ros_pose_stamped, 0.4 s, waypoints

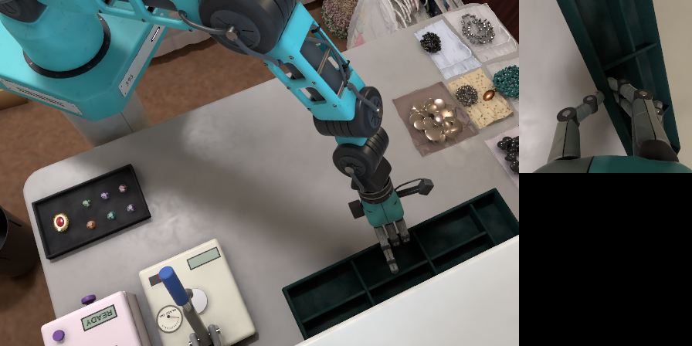R 720 -96 68, 55 -27 -79, 34 -79 51, 3, tips 0 -9 120, 19 7 122, 0 9 123, -19 72 120. Camera 538 -351 865, -12 33 -93, 94 35 0
pose: {position: {x: 0.7201, y: -0.0959, z: 0.0680}, orientation: {x: 0.914, y: 0.244, z: 0.244, w: 0.214}}
gripper: {position: 0.0029}
thumb: {thumb_x: 0.0000, thumb_y: -0.0087, thumb_z: 0.1202}
index: {index_x: 0.0193, index_y: 0.0067, index_z: 0.1222}
middle: {middle_x: 0.0000, middle_y: 0.0090, middle_z: 0.1233}
ring: {ring_x: -0.0193, ring_y: 0.0716, ring_z: 0.1195}

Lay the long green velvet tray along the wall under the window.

pose: {position: {x: 0.7445, y: -0.1153, z: 0.0285}, orientation: {x: 0.912, y: 0.244, z: 0.248, w: 0.217}}
gripper: {position: 0.0000}
thumb: {thumb_x: 0.0000, thumb_y: 0.0189, thumb_z: 0.1002}
index: {index_x: 0.0193, index_y: -0.0154, index_z: 0.1091}
middle: {middle_x: 0.0000, middle_y: -0.0187, middle_z: 0.1062}
ring: {ring_x: -0.0193, ring_y: 0.0715, ring_z: 0.1196}
